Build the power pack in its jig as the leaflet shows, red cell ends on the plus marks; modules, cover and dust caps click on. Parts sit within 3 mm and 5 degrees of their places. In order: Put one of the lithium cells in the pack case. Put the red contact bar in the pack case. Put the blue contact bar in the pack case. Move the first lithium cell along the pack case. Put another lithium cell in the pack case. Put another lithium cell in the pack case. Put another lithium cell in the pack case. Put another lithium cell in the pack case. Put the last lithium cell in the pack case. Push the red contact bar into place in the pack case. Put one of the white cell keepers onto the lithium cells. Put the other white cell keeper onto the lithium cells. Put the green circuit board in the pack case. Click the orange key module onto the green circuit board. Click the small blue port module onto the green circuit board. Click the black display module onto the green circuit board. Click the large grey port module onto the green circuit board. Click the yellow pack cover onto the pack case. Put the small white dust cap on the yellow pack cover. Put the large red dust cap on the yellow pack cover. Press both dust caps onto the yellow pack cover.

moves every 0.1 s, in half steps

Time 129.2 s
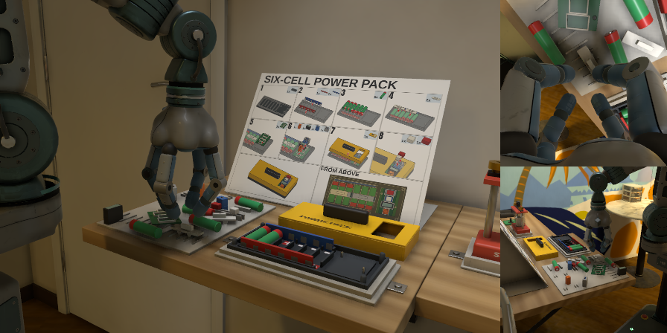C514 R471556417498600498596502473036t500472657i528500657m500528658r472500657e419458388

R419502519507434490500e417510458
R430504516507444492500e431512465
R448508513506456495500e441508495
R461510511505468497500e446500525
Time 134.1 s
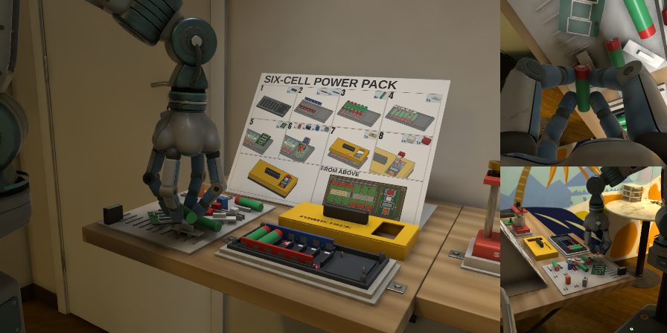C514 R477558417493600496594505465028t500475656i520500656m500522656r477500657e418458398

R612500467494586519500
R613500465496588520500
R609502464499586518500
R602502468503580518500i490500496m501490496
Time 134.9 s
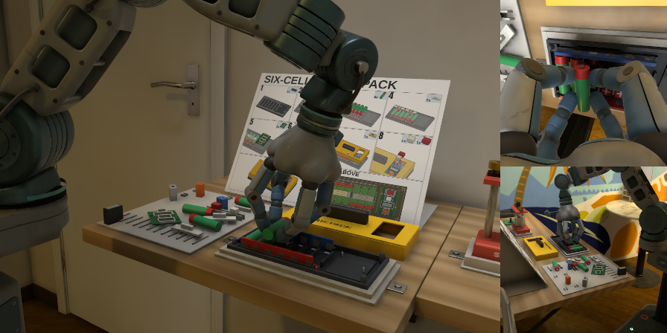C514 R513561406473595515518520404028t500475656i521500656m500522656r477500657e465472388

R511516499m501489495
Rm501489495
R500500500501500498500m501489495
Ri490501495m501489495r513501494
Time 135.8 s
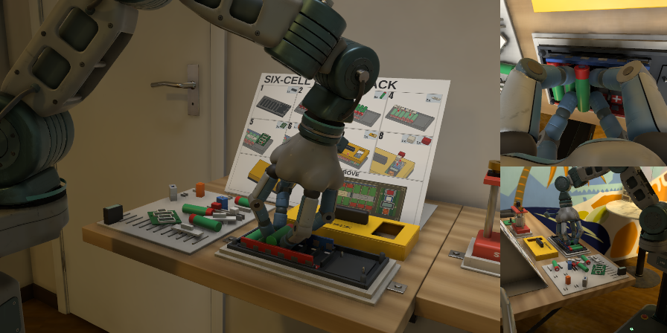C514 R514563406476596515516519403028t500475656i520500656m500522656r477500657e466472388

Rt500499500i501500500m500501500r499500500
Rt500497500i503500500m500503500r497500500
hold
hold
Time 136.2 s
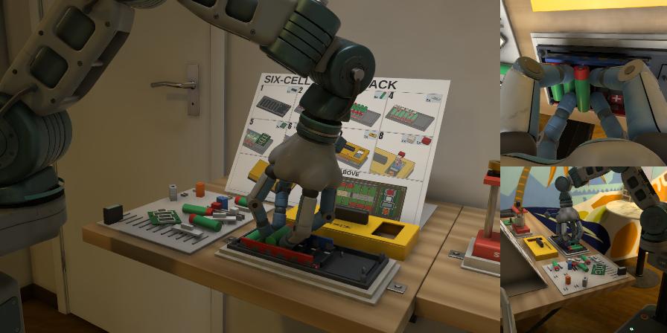C514 R514563406476596514516518403032t500472657i522500656m500524656r475500657e465472389

R500502500
R500498500i503500501m500502500
R502494499r499500500
Rm500501500
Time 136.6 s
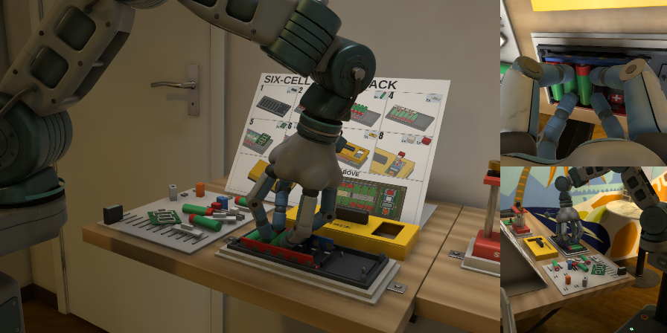C514 R514563406476596514516518403035t500471656i524500656m500526656r474500657e465472388

Rt500501500i504500500m500502500r498500500
Rt500500501i504500501m500502501r497500501
Ri504500501m500502501
R498498501m500502501
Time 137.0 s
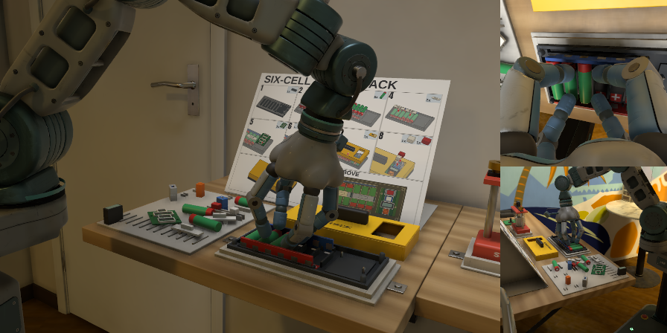C514 R514562406476596514516518403037t500472657i528500657m500528657r472500657e465472388

R491484503498500499500t500499500r499500500
R479472508495500496500t500494500i506500500m500506501r494500500
R455470518489500495500t500482500i518500500m500518500r482500500
R434476526485502495500t500472500i528500500m500529500r472500500
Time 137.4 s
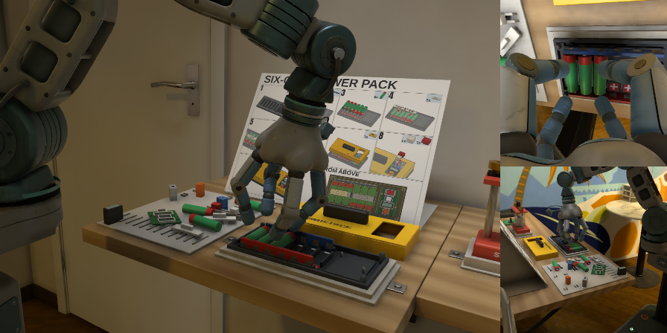C514 R508557408479597509516513402061t500459658i540500658m500539658r460500658e458468391

R416486535481502494500t500472500i529500500m500529500r472500500
R405492536477502493500
R405496538477500493500
R410498535477500493500t500498500
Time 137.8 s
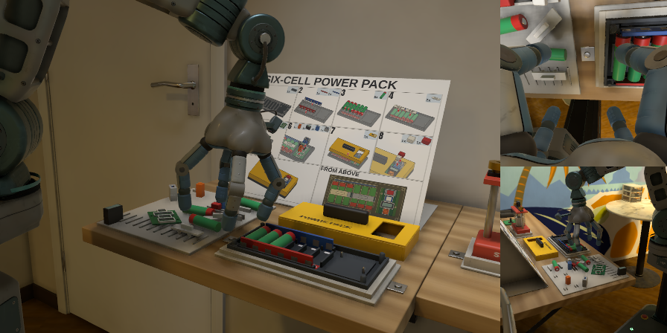C514 R489556416484599496515498401108t500436658i563500658m500563658r438500658e438463399

R424500529481500494500
R434500526483502495500
R450500520486502498500
R462502516490500499500
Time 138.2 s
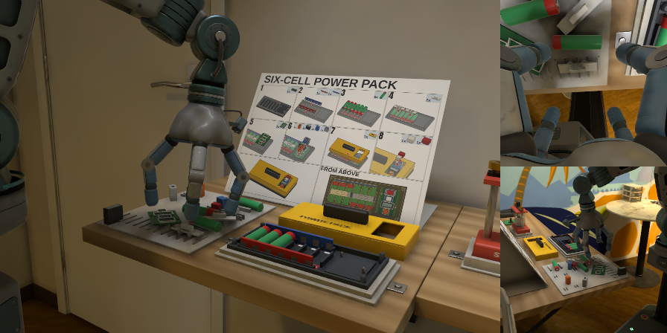C514 R476556420487598485513487402108t500436658i564500658m500564658r437500658e426461404

R479502508
R493500504498500499500
hold
hold
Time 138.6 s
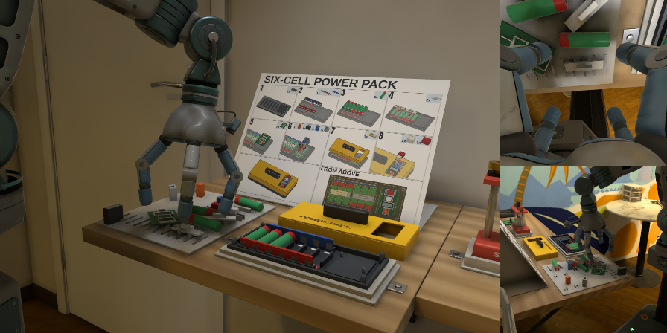C514 R474556421488598483513485402108t500436658i564500658m500564658r437500658e424461404

R502518499500498500500
R502536499500496500500
R502538499
R500530500t500504500i496500500m500497500r503500500
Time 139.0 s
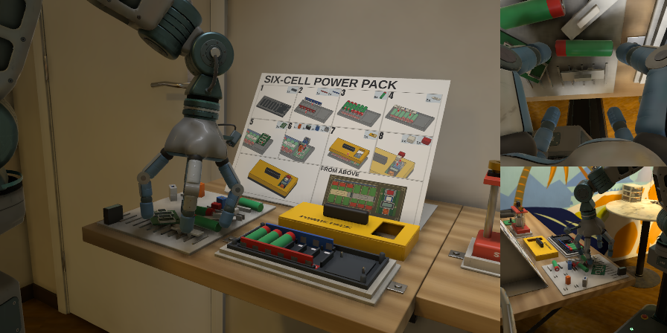C514 R475562421488598483515485402108t500436658i564500658m500564658r437500658e426462406

R502516501t500503500i495500500m500495500r505500500
R503506503t500504500i496500500m500496500r504500500
R505502506t500505500i495500500m500495500r504500500
R503502505t500501500i498500500m500498500r502500500
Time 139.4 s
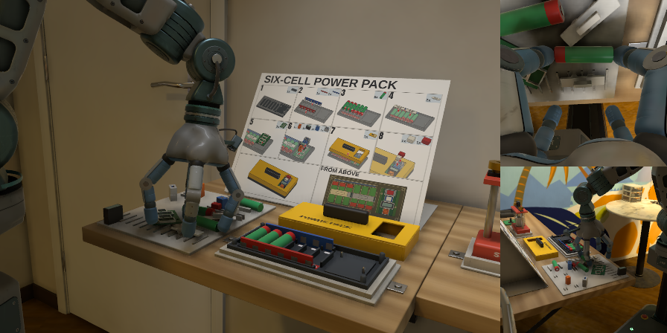C514 R475564421488598483515485402098t500442658i558500658m500558658r442500658e428463407

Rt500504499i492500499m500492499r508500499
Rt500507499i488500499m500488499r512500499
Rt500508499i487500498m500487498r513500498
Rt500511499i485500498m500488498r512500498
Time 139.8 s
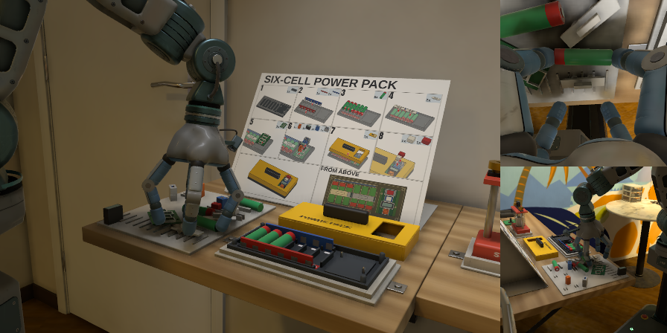C514 R475564421488598483515485402084t500443657i555500657m500546656r454500656e428463407

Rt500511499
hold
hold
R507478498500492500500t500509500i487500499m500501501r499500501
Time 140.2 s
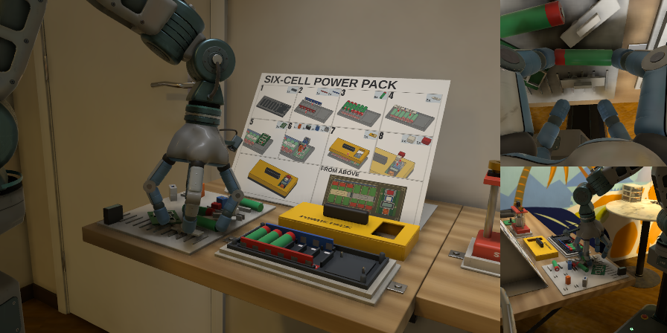C514 R475564421488598483516485402077t500444657i555500657m500541655r459500655e428463407

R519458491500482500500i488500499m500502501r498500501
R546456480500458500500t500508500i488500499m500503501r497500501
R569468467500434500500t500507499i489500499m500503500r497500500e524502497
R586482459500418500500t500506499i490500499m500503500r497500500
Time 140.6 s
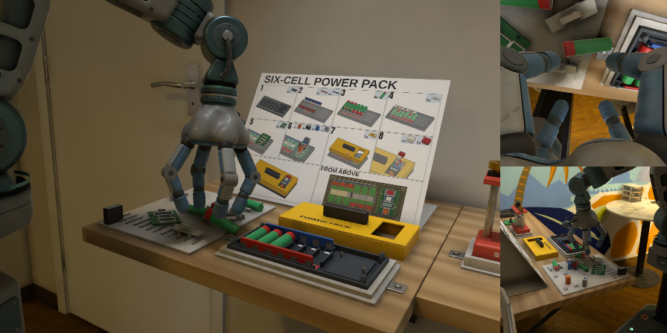C514 R487556416495598480549486414074t500451657i547500657m500544656r456500656e429462405

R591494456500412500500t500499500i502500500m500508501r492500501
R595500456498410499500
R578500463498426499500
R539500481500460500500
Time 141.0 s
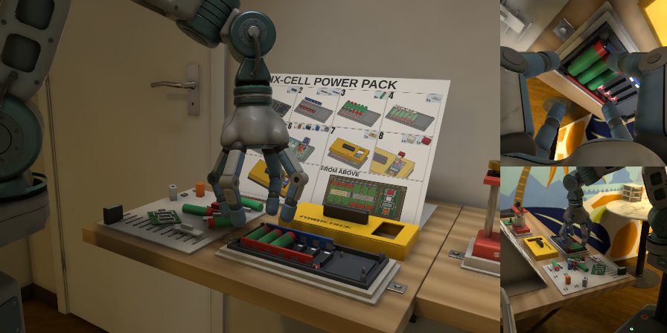C514 R503555409505598480586486452082t500449657i550500657m500551657r450500657e438462402

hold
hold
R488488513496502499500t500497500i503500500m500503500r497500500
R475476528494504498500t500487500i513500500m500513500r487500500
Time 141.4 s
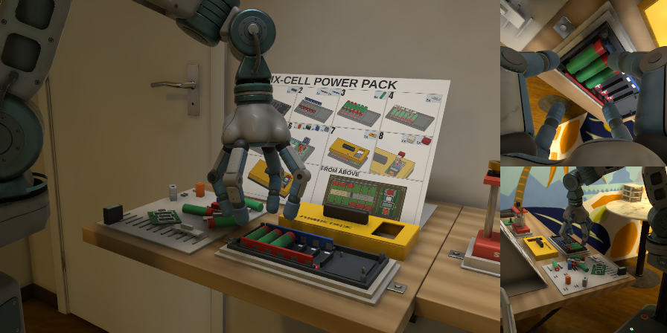C514 R503554410506598479588485456087t500447657i552500657m500553657r447500657e438462402

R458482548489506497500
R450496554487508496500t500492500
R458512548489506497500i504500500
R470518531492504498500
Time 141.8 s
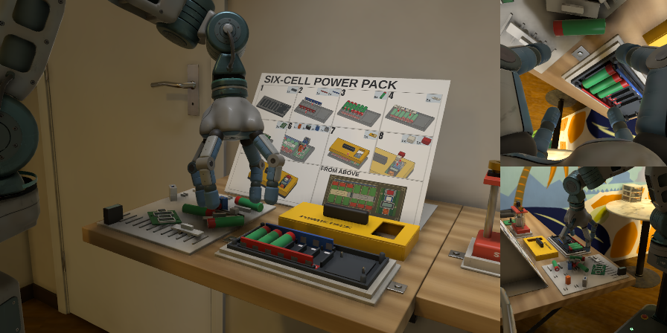C514 R495553419508596472586479453108t500436657i563500657m500563657r437500657e432463408

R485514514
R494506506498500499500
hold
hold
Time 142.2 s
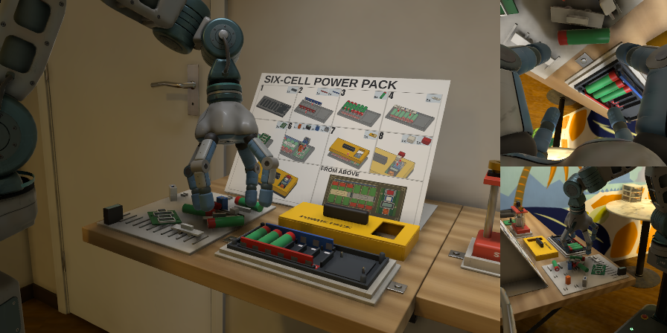C514 R493555421508595470586478453108t500436657i563500657m500564657r437500657e432463410

R502520501500496500500
R504540501500490500500
R502544501
R500534500t500501500i498500500m500498500r501500500
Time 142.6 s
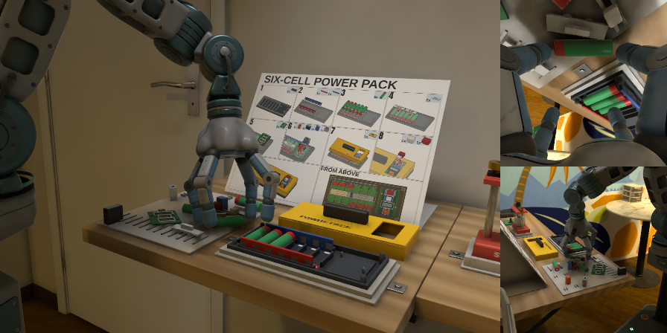C514 R493562421509595470587478457108t500436657i563500657m500564657r436500657e434464411

R499520502t500505500i492500500m500492500r507500500
R499508504i495500500m500495500r505500500
R501504504i495500500m500495500r505500500
R501504504500500500500t500509499i489500499m500489499r511500499
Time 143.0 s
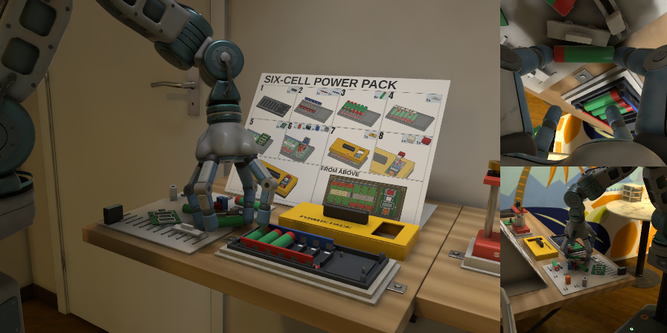C514 R493564421509595471588479457098t500440657i557500657m500557657r442500657e434465412

R501504504t500513499i482500498m500482498r518500498
R501504504t500515499i479500497m500480497r520500497
Rt500510499i486500498m500491499r509500499
Rt500507500i491500499m500503501r498500501
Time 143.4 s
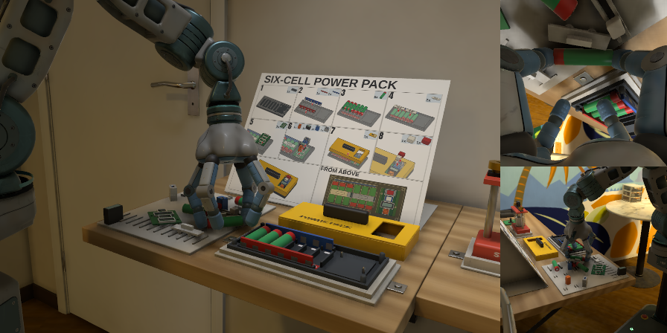C514 R493564422508595471588479457077t500443657i554500657m500539655r460500655e435465412

Ri490500499m500505501
Rt500512499i483500497m500497499r503500499
Rt500513499i481500497m500493498r507500498
hold
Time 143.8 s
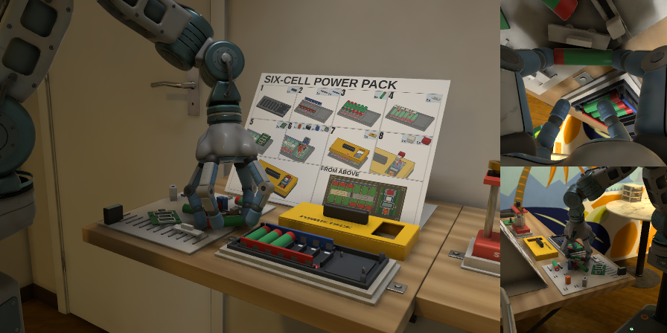C514 R493564422508595471588479457076t500443657i554500657m500538655r461500655e435465412

hold
hold
R502498501
R502494501
R502488501
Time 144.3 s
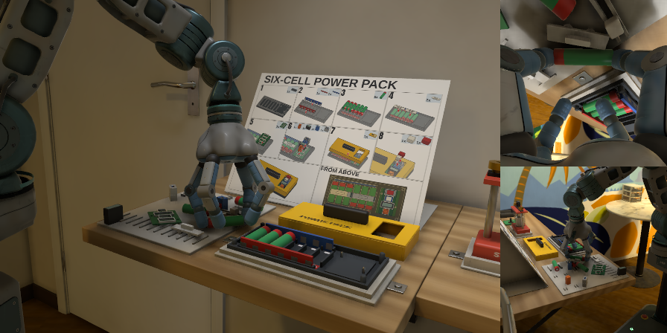C514 R493564422508595471588479457074t500444657i554500657m500537654r463500654e435465412

R500484500
hold
R500496500
hold
hold
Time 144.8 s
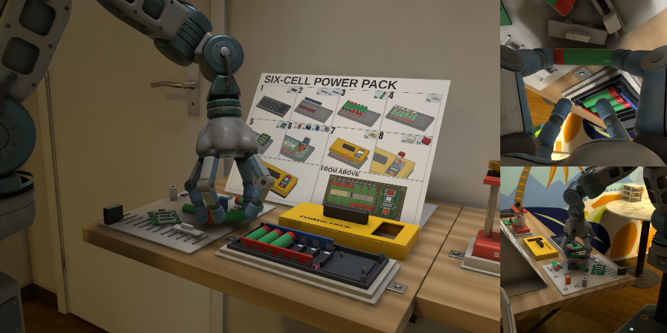C514 R493562422509595470588478457074t500444657i554500657m500537654r463500654e434465412

R502488499
R508476494
R520470483500498500500
R532472472500496500500
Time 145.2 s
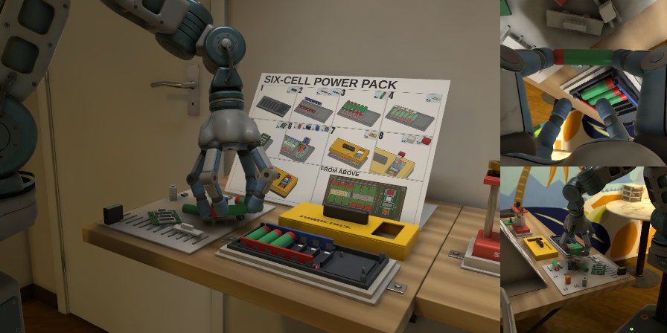C514 R495557421509595471588478458074t500444657i554500657m500537654r463500654e434464411

R547478462500494500500
R561486452500494500500
R570494442500492500500
R575498437500492500500
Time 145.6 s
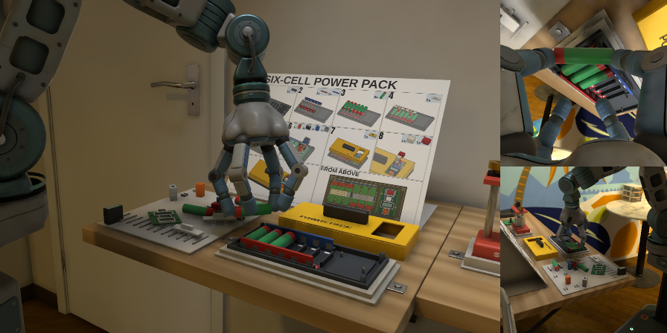C514 R507554411511595471590479462074t500444657i554500657m500537654r463500654e441464406

R577500438500492500500
R577500438500492500500
R575500439500490500500
R572500442501490498500
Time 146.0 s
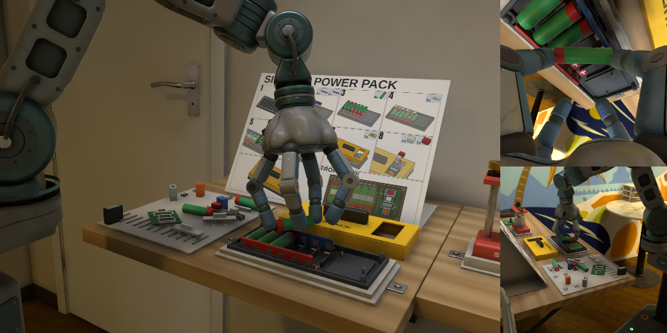C514 R521554399511595472592479467073t500444657i554500657m500537654r463500654e453466401

R564502446501492498500
R556506452498494499500
R550512461498496499500
R541520469501496498500
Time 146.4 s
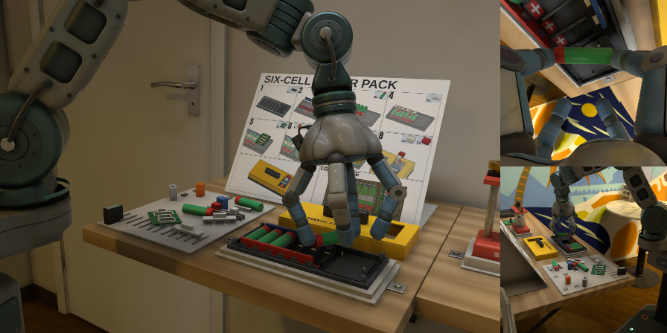C514 R536556387513595472594479473073t500444657i554500657m500537654r463500654e463469397

R528524475501496498500
R520524483
R511522493
R503518497t500509499i486500498
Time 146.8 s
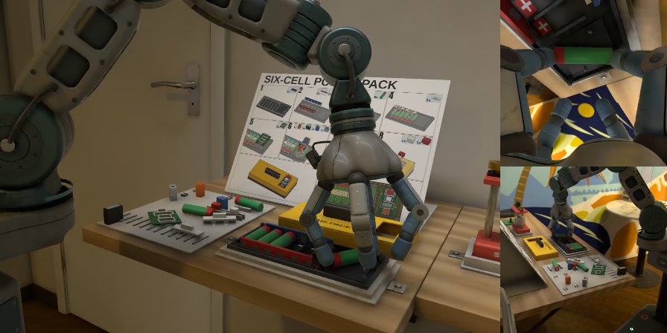C514 R541560384514595472594479474073t500444657i554500657m500537654r463500654e467471395

R499510498t500503500i495500500
Rt500499500i501500500m500501500r499500500
R500506500t500497500i502500500m500503500r497500500
hold
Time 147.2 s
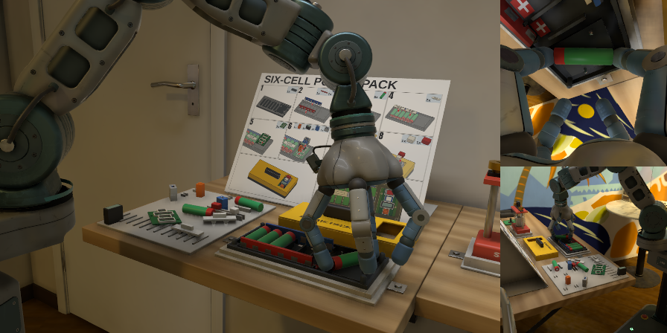C514 R541562383514595473594479474076t500442657i557500657m500537654r462500654e468472395

hold
Rt500495500i504500500m500507501r493500501
Rm500515502r484500502
Rt500495500i504500500m500516502r484500502
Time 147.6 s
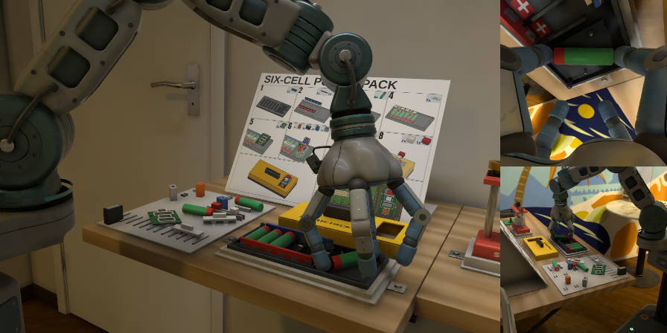C514 R541562383514595472594479474084t500439657i559500657m500542655r457500655e468472395

Rt500502500i502500500m500512502
Rt500502500i505500500m500509501r491500501
R501498498i505500500m500506501
Rt500499500i508500500m500506500r494500500
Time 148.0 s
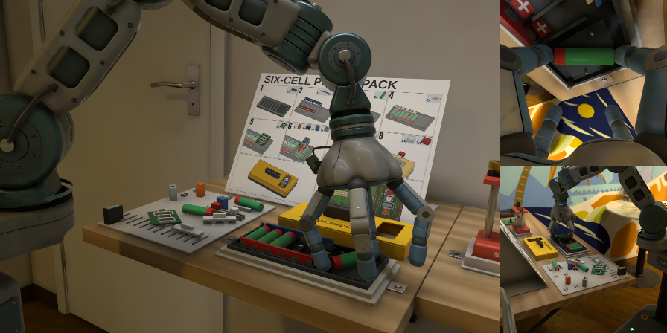C514 R541562383514595472594478474100t500439657i560500657m500558657r442500657e468472395

R502500499i508500500m500504500r496500500
R502500499t500497500i510500500m500504500r496500500
Ri510500500
Rt500497501i511500500
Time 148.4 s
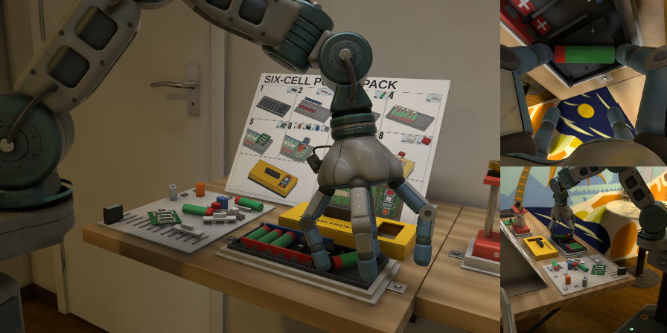C514 R541562383514595473594478474107t500437657i562500658m500563657r436500657e468472395

Ri512500499
Rt500496500i513500499
Ri513500499m500501500
Ri514500499
R500496500t500496500i515500499
R500488500i516500499
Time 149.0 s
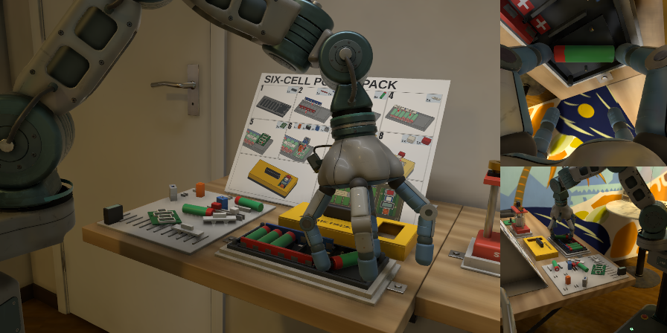C514 R541561383514595473594478474109t500436658i563500658m500564657r436500657e467471394

R500476500499498502500t500496500
R499466502t500498500i514500498
R499476502t500501500i499500499
Rt500502500i490500500
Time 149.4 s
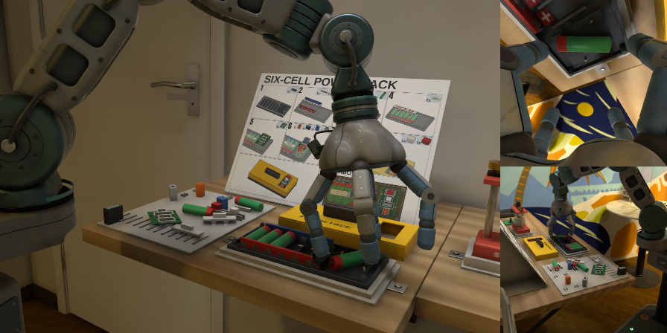C514 R541556383514595473594479475112t500433658i576500657m500564657r436500657e466470394

Rt500502500i489500501
Ri492500501
R500498500500502500500
R499490502502510501500
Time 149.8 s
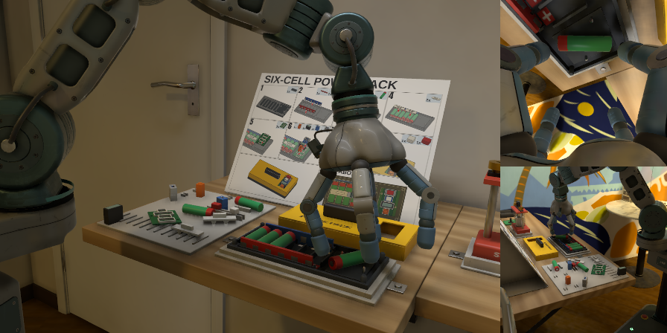C514 R541556383514595473594479474110t500435658i566500658m500564657r436500657e466470394

R499482504504520501500t500506500i494500500m500494500r507500500
R498484506506532502500t500512500i488500500m500488500r513500500
R500490508508544502500t500512500i488500500m500488500r513500500
R499494510510554503500t500512500i488500500m500488500r512500500
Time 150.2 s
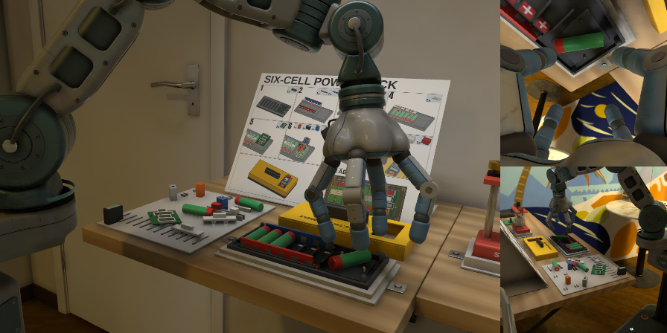C514 R541553384507596474586481453090t500446658i556500658m500555657r447500657e469472395

R498496512512560502500t500512500i488500500m500488500r512500500
R497500511513564500500t500512500i488500500m500488500r512500500
R497500510513566500500t500513500i488500500m500488500r512500500
R497500511513564498500t500513500i487500500m500488500r512500500
